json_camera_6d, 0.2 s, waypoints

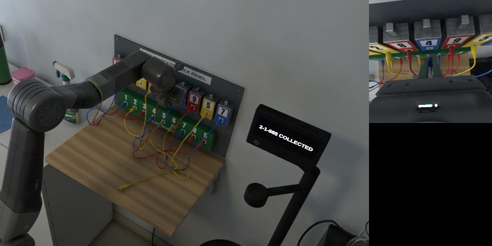R -40 -66 1285, 17 37 91, 86 40 -32, 10. Base. Camera 1858, 12 -75 -65
{"arm": {"position": [-0.040, -0.066, 1.285], "rotation": [0.488, -0.837, 0.249, 0.857, 0.404, -0.320], "gripper": 0.010}, "base": [0.000, 0.000, 0.000]}

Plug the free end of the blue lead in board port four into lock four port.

{"arm": {"position": [-0.037, -0.068, 1.289], "rotation": [0.480, -0.839, 0.257, 0.863, 0.397, -0.313], "gripper": 0.000}, "base": [0.000, 0.000, 0.000]}
